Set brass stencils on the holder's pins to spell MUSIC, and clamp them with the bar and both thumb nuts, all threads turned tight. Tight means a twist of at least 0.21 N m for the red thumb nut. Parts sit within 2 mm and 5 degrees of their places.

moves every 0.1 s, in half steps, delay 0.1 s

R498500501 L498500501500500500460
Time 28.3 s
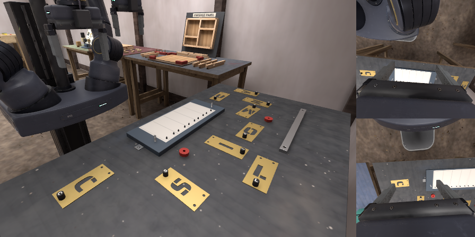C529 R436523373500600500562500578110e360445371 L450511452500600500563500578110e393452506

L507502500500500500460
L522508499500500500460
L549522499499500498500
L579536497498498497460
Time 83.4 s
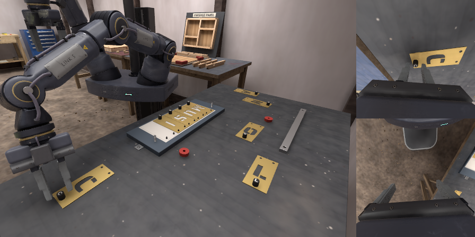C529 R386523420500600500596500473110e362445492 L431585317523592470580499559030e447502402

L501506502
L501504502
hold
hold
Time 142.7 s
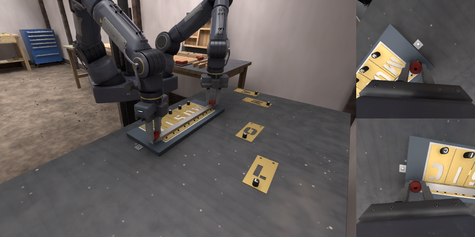C529 R480580369500600501555500584030e431477410 L538580436501600500599499488030e548475497

R502498496499620498500 L497498500501616502500e524526512
R500498497499616498500 L497498500498612501500
R500498497497618500500 L497498500500616503500
R500498497498618501500 L497498500501614502500
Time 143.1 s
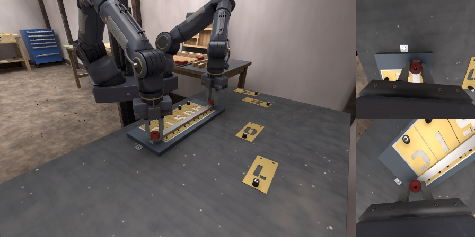C529 R480581369500600501599500515029e436476415 L538581436501600500560500420030e552479500

R500498497500618500500 L497498500500614500500e519528509
R500498497500618500500 L497498500500614500500
R499496496498616501500 L497498500500614500500
R499496496498618501500 L498498501500614500500e517528507
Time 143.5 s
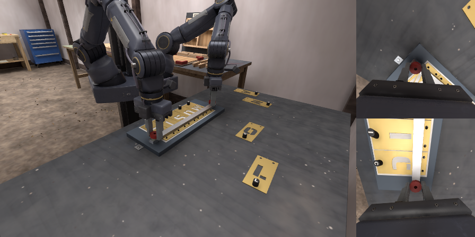C529 R480581369500600501578500437029e442476420 L538581436501600500484500401030e556484502

R499496496498618501500 L498498501500614500500
R500496497498612501500 L498498501501608502500
R500496497500586500500 L498498501501584502500
R499498498500554500510 L498500501500554500510
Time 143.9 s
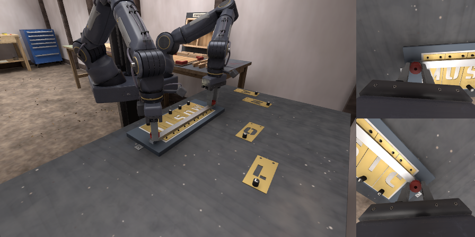C529 R480581369500600501507501400029e448477425 L538581436501600500418501443030e559489503

R498498497500512500509 L498500501500512500508
R499498498500474500500 L498500501500476500500e500502500
R499498498497432500500 L498500501500438500500
R498498501500402500500 L498500501500410500500
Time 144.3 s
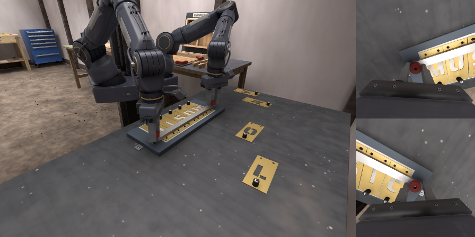C529 R480581369500600500492500400038e450478426 L538581436501600500410501456032e559490503

R498498501500388500500 L496496501499396498500e489480491
R497498500500384500500 L497496500499394498500
R497498502500382500500 L496498501500394500500
R497498502500380500500 L498498501500394500500
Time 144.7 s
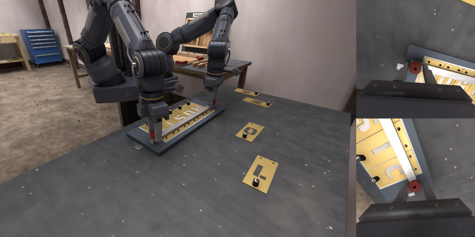C529 R481581369500600500562500421038e444476421 L538581435501600500458500409038e557486502

R497500500499384498500 L498498501500396500500e487482489
R498500501500384500500 L498498501499396498500
R498498501500384500500 L498498501499394498500
R498498501500382500500 L498498501500392500500e485484489
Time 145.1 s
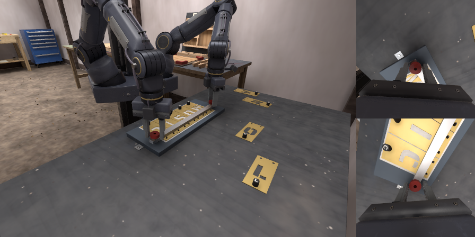C529 R480581369500600500600500493038e438476416 L538581436500600500531500405038e554481501

R496498501500384500500 L497498502500394500500
R498498501500380500500 L498498501500392500500
R498498501499384498500 L498498501500394500500e485484486
R498500501499384498500 L498498501500396500500
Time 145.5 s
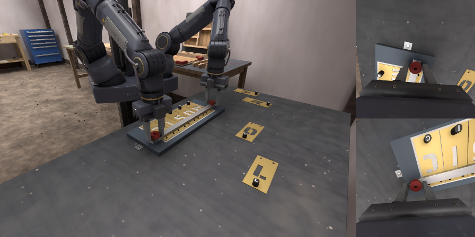C529 R480580369500600500571500570038e432477411 L538581436501600500589499454038e550476498

R497500502500382500500 L497498500500394500500
R498500501500384500500 L497498500500396500500
R498498501500384500500 L498498501500396500500e483488487
R498498501500382500500 L498498501499392498500
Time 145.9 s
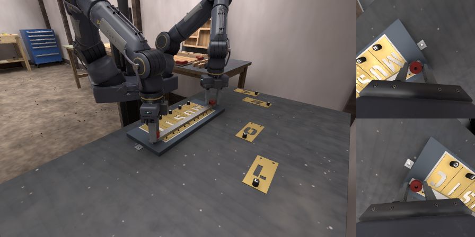C529 R480581369500600500497500600038e426479406 L538581435500600500597500525038e546473496

R497498502500386500500 L498500501502396499500
R498500501499384498500 L498498501500394500500
R498500501499382498500 L498498501500392500500e483488487
R498498501500382500500 L498498501499394498500
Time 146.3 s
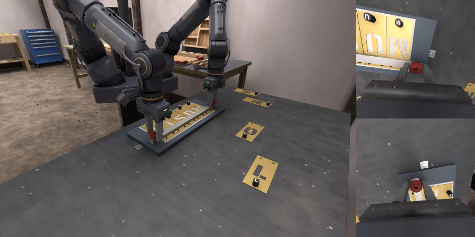C529 R480581369500600500424500565038e421482402 L538581435500600501553499585038e541469493

R500498503500384500500 L498498501499396498500
R498500501499382498500 L498498501500394500500
R497500502499380498500 L498498501500392500500
R497498502500388500486 L498498501499400498486e482492486
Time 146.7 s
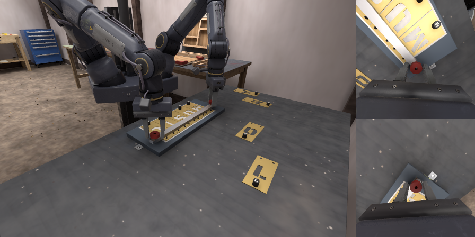C529 R480581369500600500401500486038e417485399 L538581435500600500479500598038e537466490

R500498503500414500500 L498498501499422498500
R501498502500444500500 L500500503500446500500
R498500501500474500500 L498498501500474500500
hold
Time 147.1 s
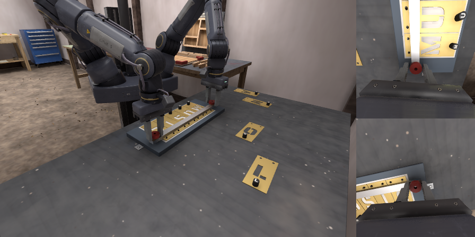C529 R480580369500600500427500431030e415488396 L538581435501600500430500571038e534464488

L500498500
hold
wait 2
R497500500500516500500 L500498500499516498500
R497500500500536500500 L500498500500534500500
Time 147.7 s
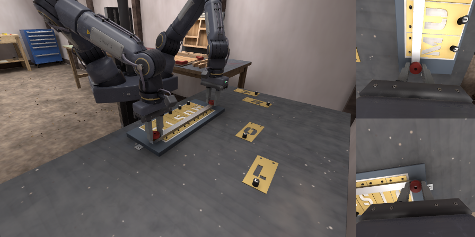C529 R480580369500600500430500428030e415489396 L538581436500600501427500568030e533464488

R497500500500568500500 L500498500500558500500
R498500501500596500500 L500498500500576500500
R498500501500612500500 L500498500500586500500
R498500501500618500500 L500498500500590500500e525516514
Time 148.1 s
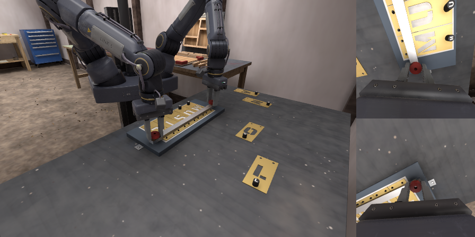C529 R480581369500600500407500464030e416486398 L538581436501600501456500590030e535465489

R498500501500614500500 L500498500500590500500
R498500501500614500500 L500498500500590500500
R500500500500614500500 L500498500500590500500
R500500500501616502500 L500498500501592502500
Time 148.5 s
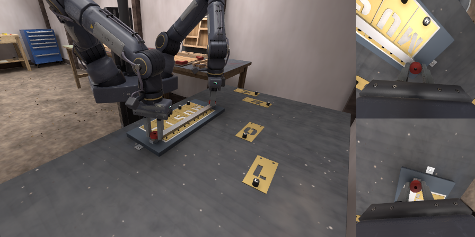C529 R480581369501600500410500543030e420483401 L538581436501600500517500599030e540468492

R500498500501616502500 L500498500501590502500
R500498500500616500500 L500498500500590500500e523518511
R502498499498616501500 L500498500500590500500
R502498499500614500500 L500498500500590500500
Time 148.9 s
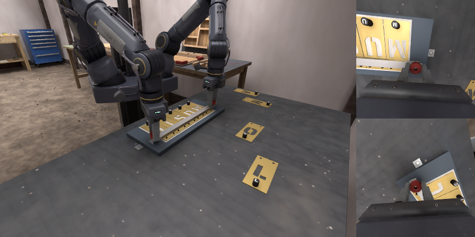C529 R480581369500600501469499595030e425480405 L538581436500600500572499570030e543470494

R502498499500614500500 L500498500500590500500
R502498499499610498500 L499498498500588500500
R502498496499586498500 L499498498500572500500e517516510
R500498497499558498500 L500498500500554500500
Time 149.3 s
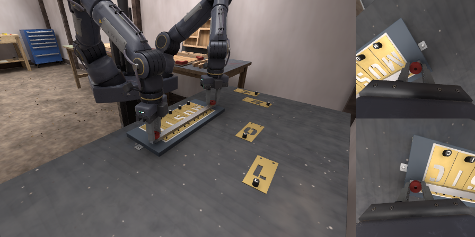C529 R480581369500600501547499588030e430477410 L538581436501600500599499515030e547473496

R500498497500544500500 L500498500500544500500
R500498497500544500500 L500498500500544500500
R500498497500544500500 L498498501500544500500
R500498497499542498500 L498498501500544500500
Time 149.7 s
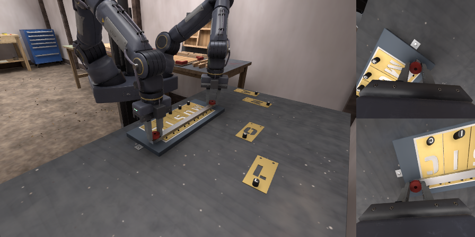C529 R480581369500600501576499564029e432477412 L538581436501600500598499480030e549475497

R500498497497544500500 L498498501500544500500
R500498497497544500500 L497498500500544500500
R500498497499544498500 L497498500500544500500
R500498497499544498500 L497498500500546500500e512516506
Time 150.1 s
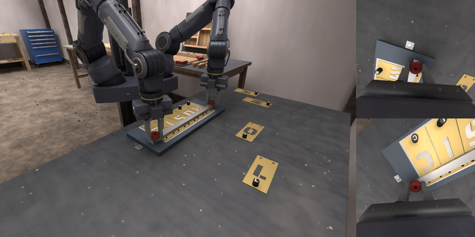C529 R480581369500600501592500538029e435476413 L538581436501600500587499451030e550477498

R500498497500544500500 L497498500501546502500
R500498497500544500500 L498498501501544502500
R500498497497544500500 L498498501500544500500
R500498497497544500500 L500498500500542500500
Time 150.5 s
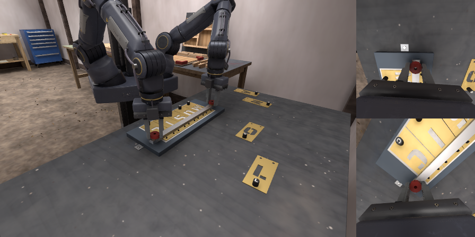C529 R480581369500600501600500508029e437476415 L538581436500600501567500426030e552479499

R498498501500492500500 L498498501500492500500
hold
R498498504502482499500
hold
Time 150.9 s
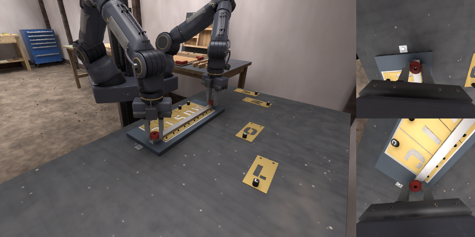C529 R480581369500600501600500503029e437476416 L538581436500600501563500422029e552479499

hold
L498498501500516500500
L498498501500534500500
L498498501500544500500
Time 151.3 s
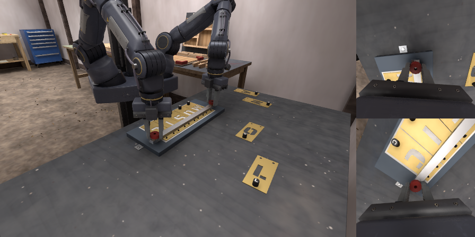C529 R480581369500600501600500503029e437476416 L538581436500600501558500419029e552479499

L498498501500544500500
L498498501500534500500
R498498501500500500500 L498498501500494500500
hold
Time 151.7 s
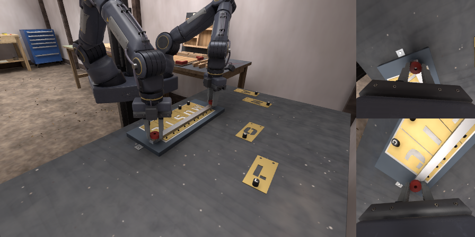C529 R480581369500600501600500503029e437476416 L538581436500600501538501407029e553480500

hold
hold
hold
R498498501500500500521 L498498501500498500521
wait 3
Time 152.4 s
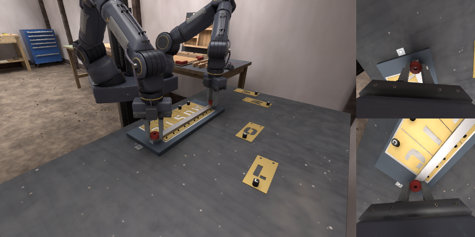C529 R480581369500600501600500503029e437476416 L538581436500600501544500410029e553480500

hold
hold
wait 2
R497498502500500500540 L498496501500500500540
R497488502 L498486501
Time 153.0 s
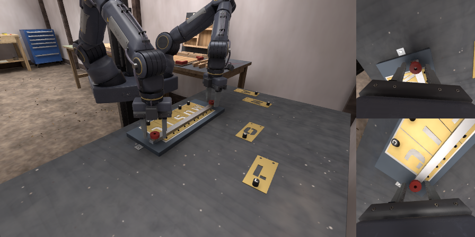C529 R480581369500600501600500503050e437476416 L538581436500600501545501411050e553480500

R498470501 L498472501
R498440501 L497442502
R497416500 L496416501
R497402502 L497402500
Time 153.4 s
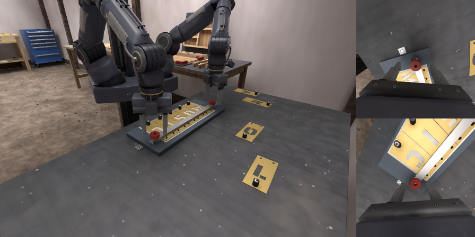C529 R480575369500600501600500503062e436473417 L538575436500600501545501411085e551477502

R497404502 L497404500e476466528
R498424501 L498424501e484478522
R499444498 L498444501
R497464500 L498464501
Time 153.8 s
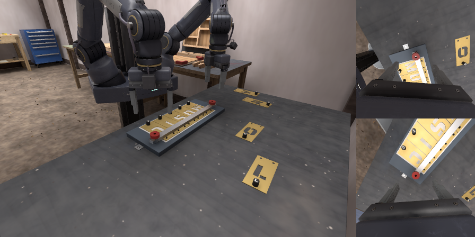C529 R480557369500600501600500503090e431466422 L538557436500600500545500411090e546469508

R496478501 L497478500
R498486501 L496486501
R498492501 L497492502
R498496501 L498494501
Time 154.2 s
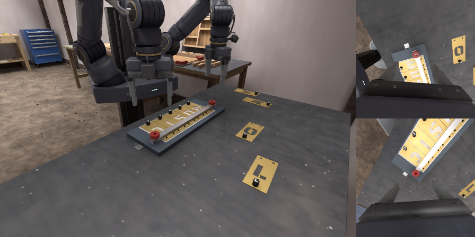C529 R480551369500600501600500503090e430465423 L538551436500600501545501411090e544467509

hold
hold
hold
hold
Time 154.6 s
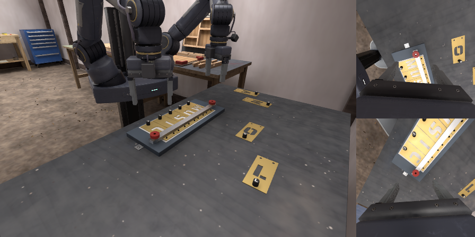C529 R480551369500600501600500503090e430465423 L538551436500600501545501411090e544467509

hold
hold
hold
hold
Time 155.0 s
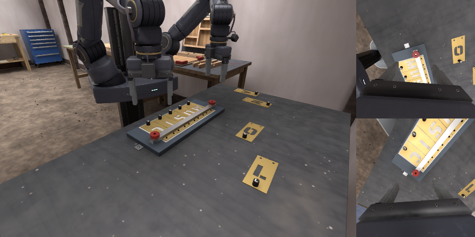C529 R480551369500600501600500503090e430465423 L538551436500600501545501411090e544467509

hold
hold
hold
hold
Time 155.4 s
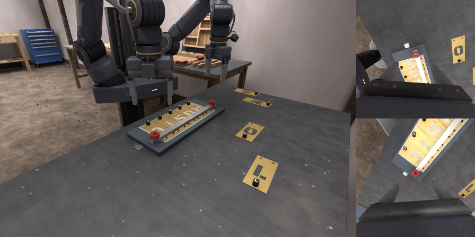C529 R480551369500600501600500503090e430465423 L538551436500600501545501411090e544467509

done
